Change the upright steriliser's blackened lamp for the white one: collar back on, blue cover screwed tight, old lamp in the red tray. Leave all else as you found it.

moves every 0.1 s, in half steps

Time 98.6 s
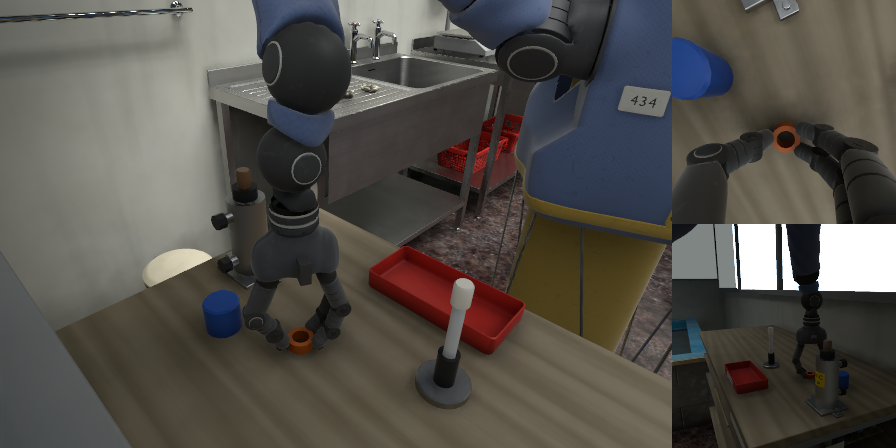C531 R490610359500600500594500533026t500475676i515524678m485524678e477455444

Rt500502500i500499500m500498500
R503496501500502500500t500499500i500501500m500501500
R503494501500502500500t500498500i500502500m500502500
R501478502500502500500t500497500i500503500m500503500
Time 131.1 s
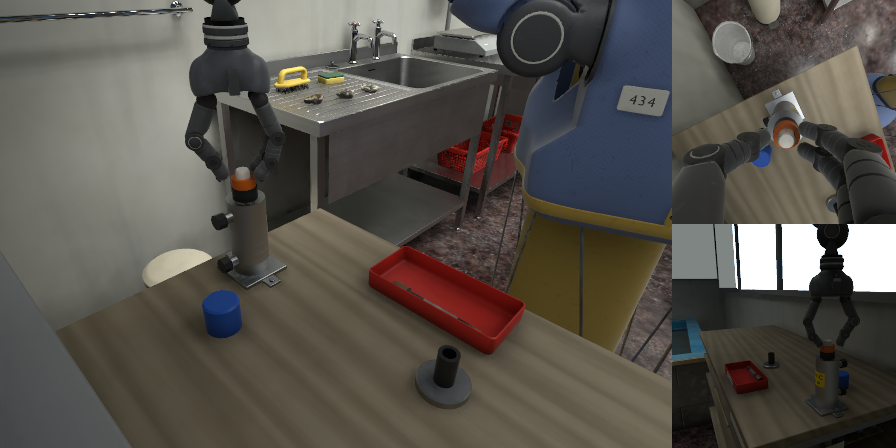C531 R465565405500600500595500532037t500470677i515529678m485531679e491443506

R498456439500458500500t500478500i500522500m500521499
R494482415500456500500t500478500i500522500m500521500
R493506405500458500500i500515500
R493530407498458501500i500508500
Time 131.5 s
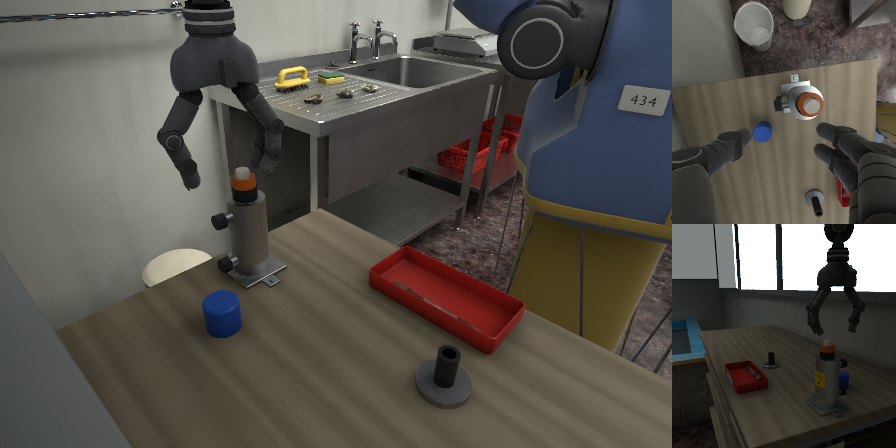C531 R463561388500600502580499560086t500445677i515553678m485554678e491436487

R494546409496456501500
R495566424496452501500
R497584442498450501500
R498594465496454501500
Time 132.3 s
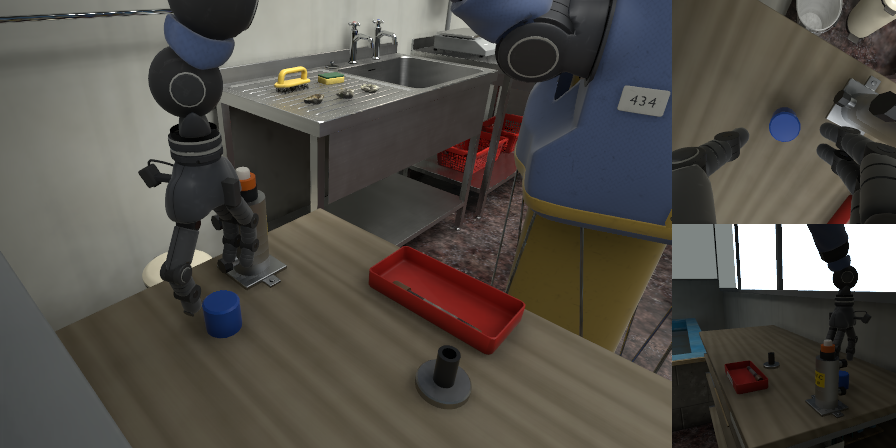C531 R461593368500600501533499595091t500443677i515556678m485556678e482444458

R503506503498496501500
hold
hold
hold
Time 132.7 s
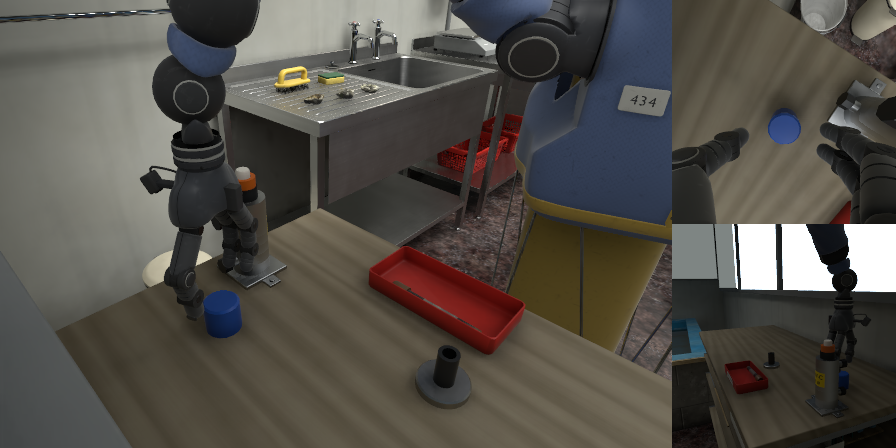C531 R461594368499600500531500595091t500443677i515556678m485556678e482445458

R502516499t500507500i500493500m500494500
R502536499t500512500i500488500m500488500
R502548499t500512500i500488500m500488500
R503548501t500512500i500488500m500488500
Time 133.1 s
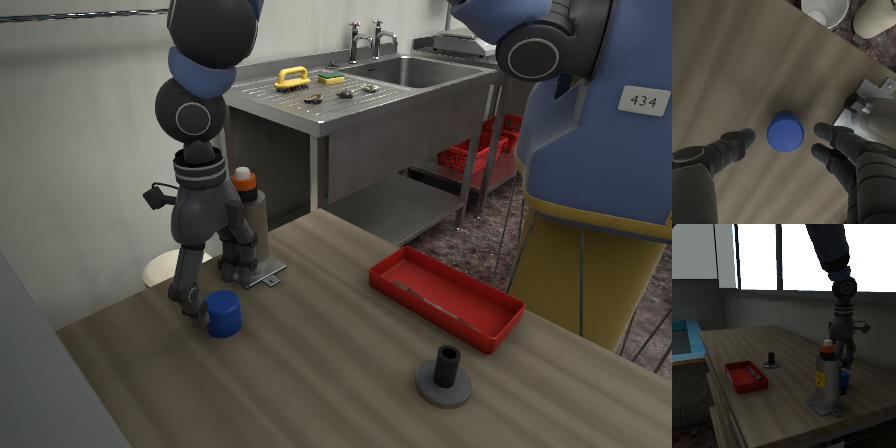C531 R461601368499600500531500595070t500453677i515546678m485546678e480448456

R503540503t500512500i500488500m500488500
R503526501t500512500i500488500m500488500
R503510501t500507500i500493500m500493500
R503500501t500506498i500495499m500495498
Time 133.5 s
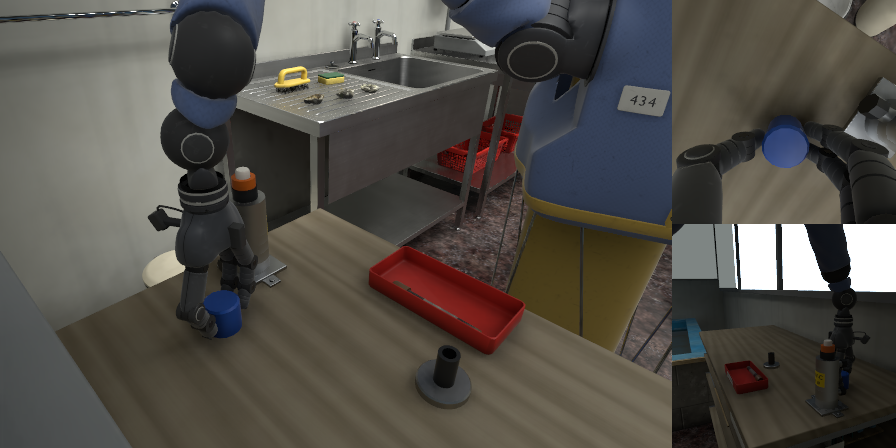C531 R461608368499600500531500595046t500465677i515535678m485534679e477452453

Rt500514496i500490497m500490497
Rt500522492i500483495m500484495
Rt500523492i500483495m500483495
Rt500523493i500482496m500482496
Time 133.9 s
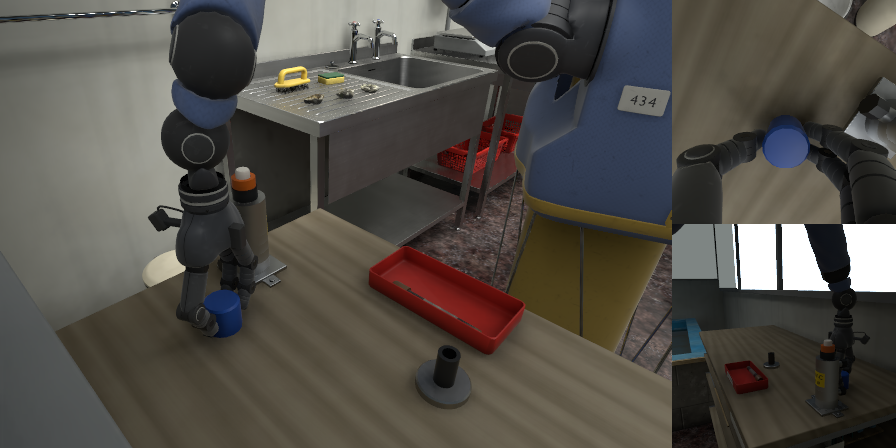C531 R461608368499600500531500595043t500467676i515533677m485533677e477452454

Ri500481495
hold
R503492501500498500500m500482495
R503474501500490500500
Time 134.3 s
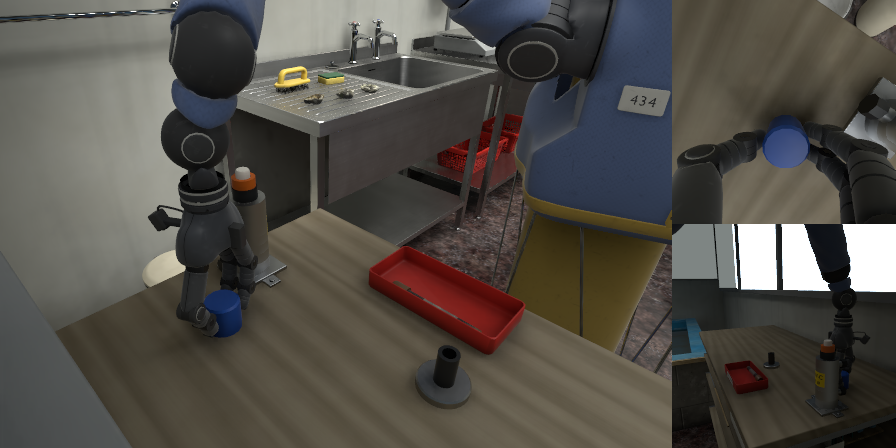C531 R461608368499600500530500595043t500467676i515533678m485533678e478452454

R503450501500480500500
R505416502500466500500
R504392507500456500500
R505380515500448500500e539442539
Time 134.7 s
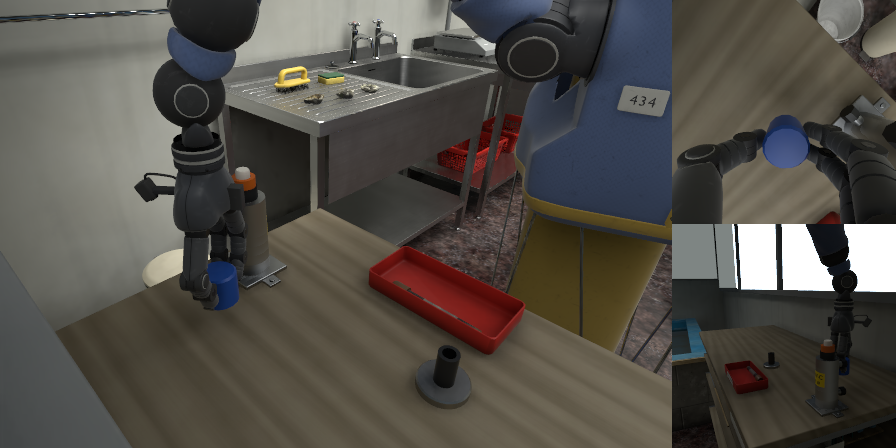C531 R461592369499600500507500600043t500467676i515533678m485533678e484441459

R508378523500446500500e530460557
R508382535500444500500e532460563
R507388546500442500500e525474572
R510394560503442501500e527478579
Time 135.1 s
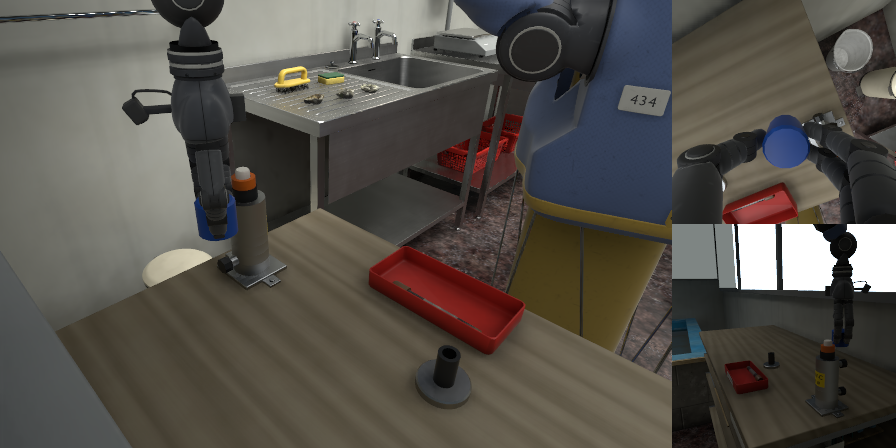C531 R462567376499600499466501594043t500467676i515533678m485533678e491432475

R513408576503444501500e540470579
R516424590502444499500e549464582
R519442597502440499500
R517490592502432499500
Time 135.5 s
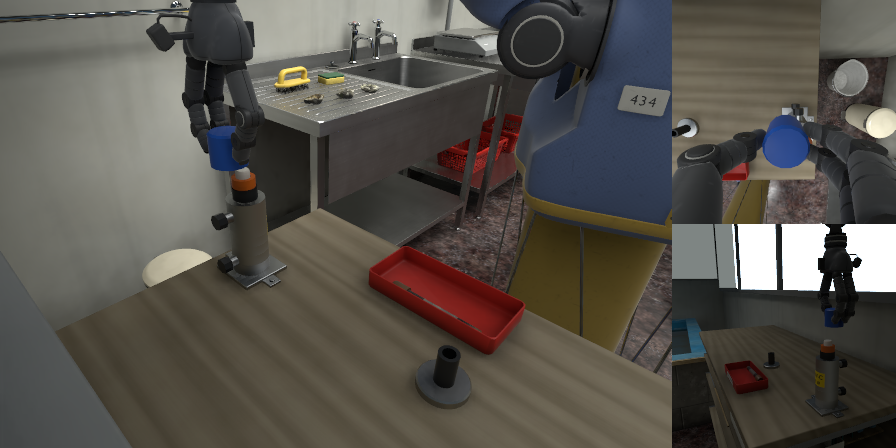C531 R465551394499600498430501571043t500467676i515533678m485533678e502425495

R514534578502424499500
R507554546502440499500
R504548518503466501500
R503528503503486501500
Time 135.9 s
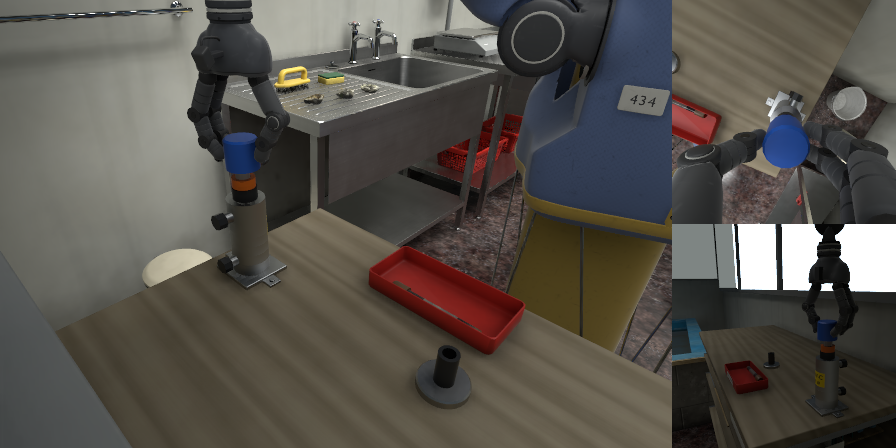C531 R467560405500600499407500536043t500467676i515533678m485533678e503427501

R504506501500496500500
hold
hold
hold
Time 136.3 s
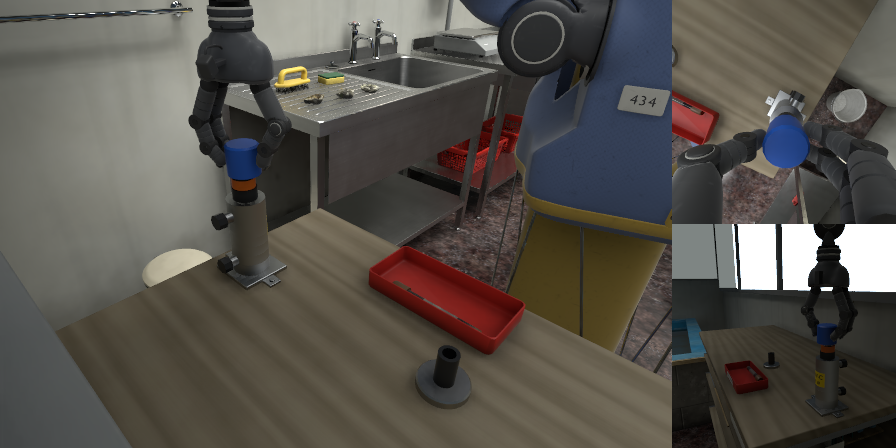C531 R467561405500600499406501534043t500467676i515533678m485533678e502427501

hold
hold
hold
R500506500
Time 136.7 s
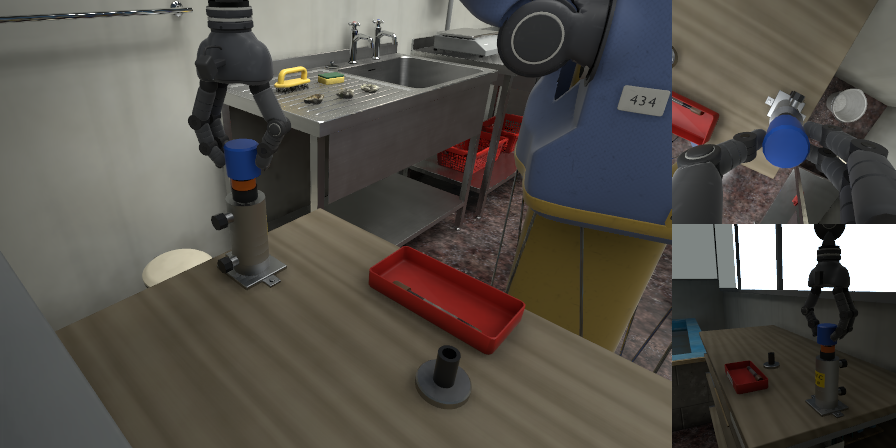C531 R467561405500600499406501534043t500467676i515533678m485533678e502427501

R499516498
R499522498
R502520499
R504516501
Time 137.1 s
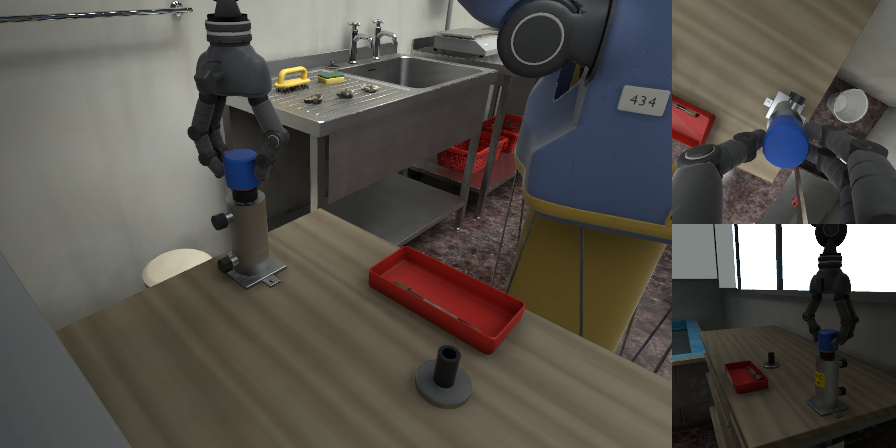C531 R466566404500600499406501534043t500467676i515533678m485533678e500429499

R504510501
R503504501
hold
R503504503500500500500
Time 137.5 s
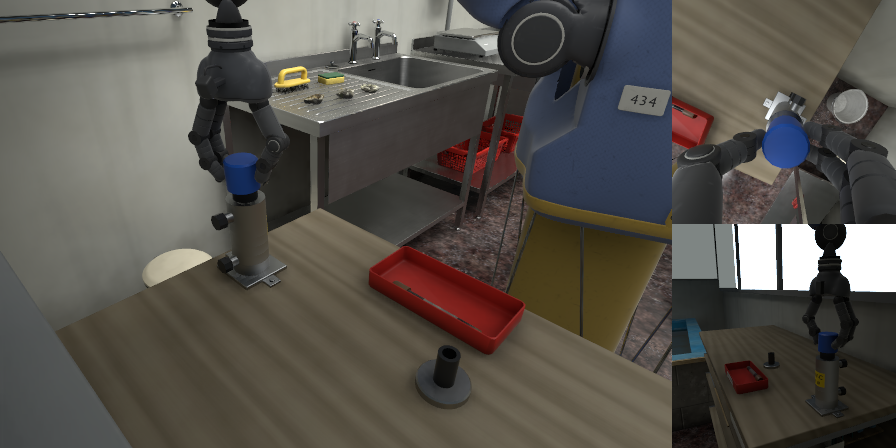C531 R466567404500600499406500534043t500467676i515533678m485532677e499430499

hold
R503502503500502500500
R503502503500512500500
R503502503500524500500
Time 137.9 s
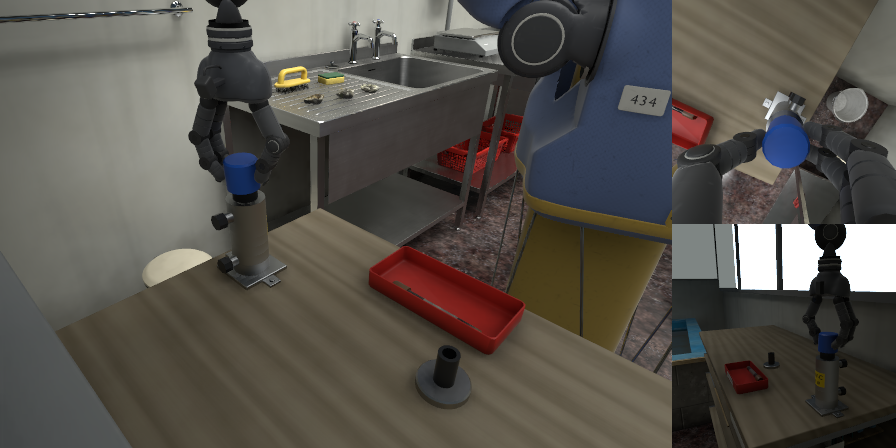C531 R466567404500600500407500537043t500467676i515533678m485532677e499430499

R504502501500538500500
R502498499500554500500
R502500499500576500500
R502500499500592500500
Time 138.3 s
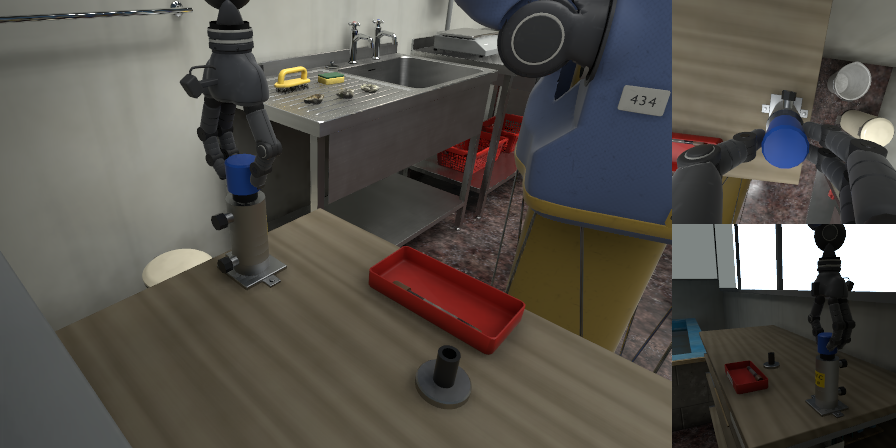C531 R466568404500600500429500571043t500467676i515532677m485532677e496433501

R503498501500596500500
R503498501500598500500
R504500501500600500500
R504498501499598498500
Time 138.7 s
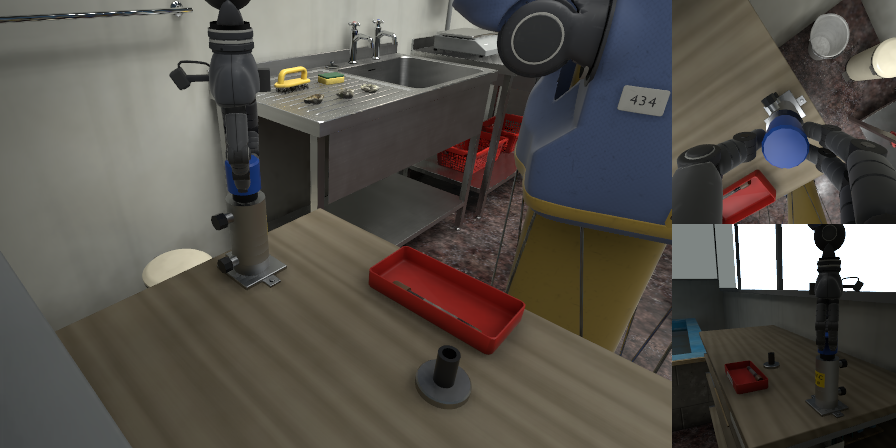C531 R466568404499600500494500600043t500467676i515532677m485532677e493439503

R504498501499598498500
R504498501502598499500
R504498501502600499500e484522503
R506498500500600500500
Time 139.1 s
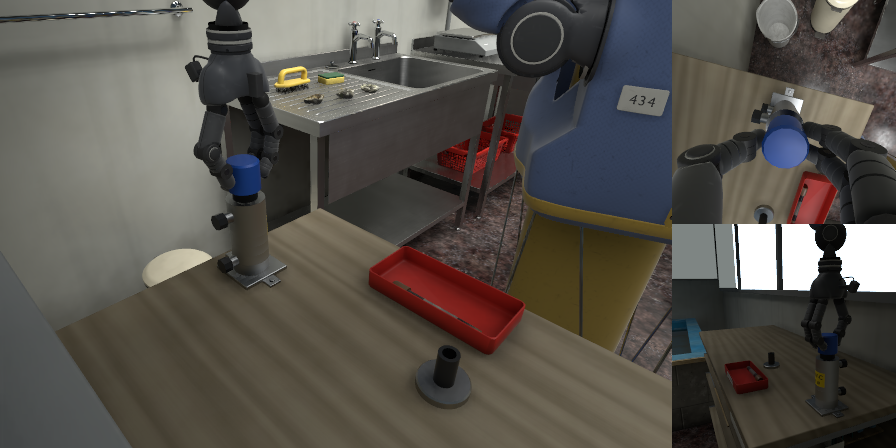C531 R466568404499600501562500578043t500467676i515532677m485532677e490444505

R506498500500598500500
R506498500499598498500
R506498500499598498500
R506498500500598500500
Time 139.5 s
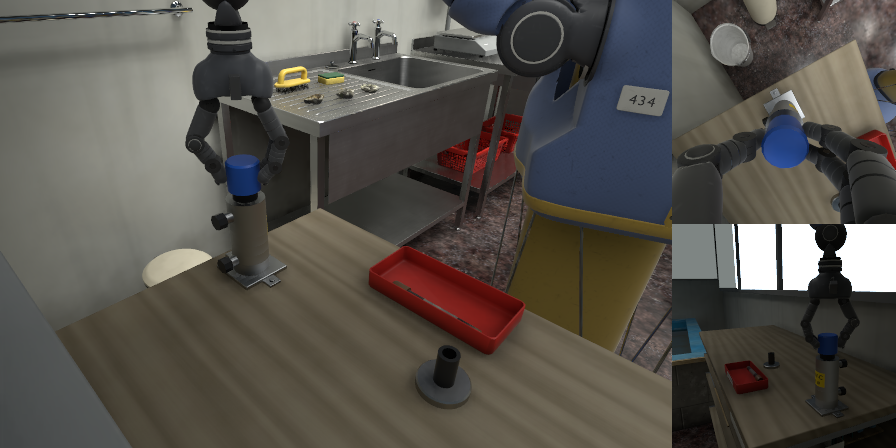C531 R466568405500600500599500516043t500467676i515532677m485532677e487449507

R506498498502600499500
R506498498501600497500
R506498498499598498500
R506498498499598498500
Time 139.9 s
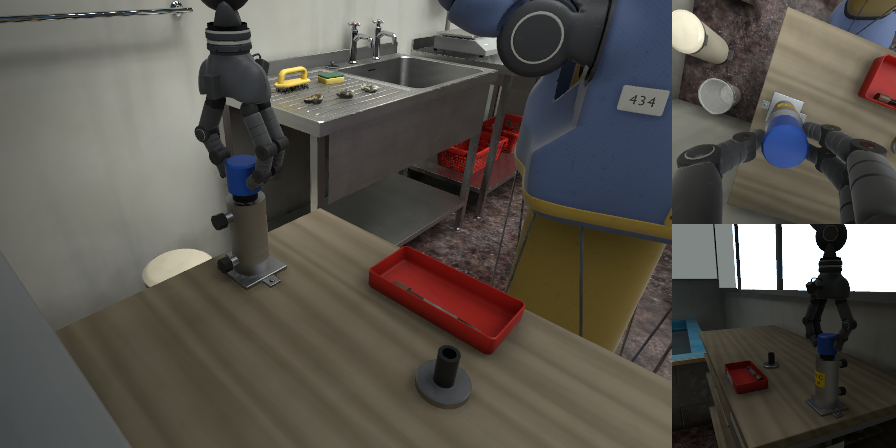C531 R466568405500600501584500446043t500466676i515532677m485531677e484454508

R506498498500598500500
R505498496500598500500
R505498496499594498500e492518507
R505498496497592499500t500524492i500484496m500485496e508486499
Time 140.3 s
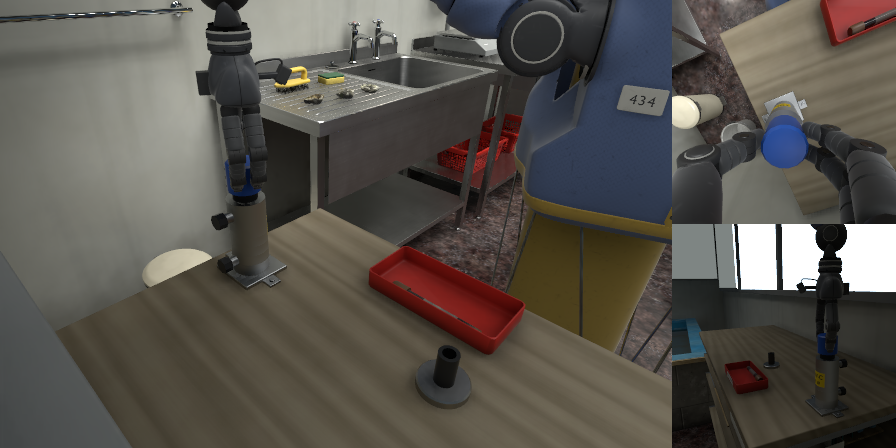C531 R466568405500600501535501406043t500466676i515531677m485531677e482458509

R505498496498594501500
R505498496500596500500e494514506
R503498497499584498500e501502504
R503498497497566499500e517470494
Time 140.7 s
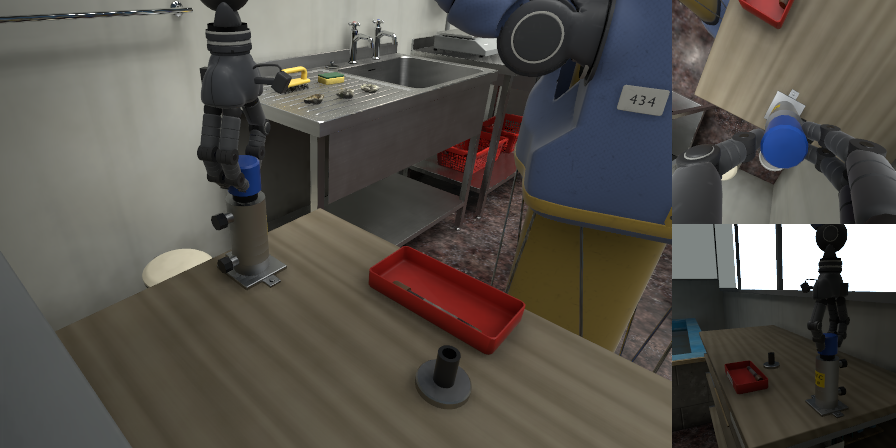C531 R466568405501600501461501408043t500466676i515531677m485531677e483455509

R503498497498542501500e519464493
hold
R503498497
hold
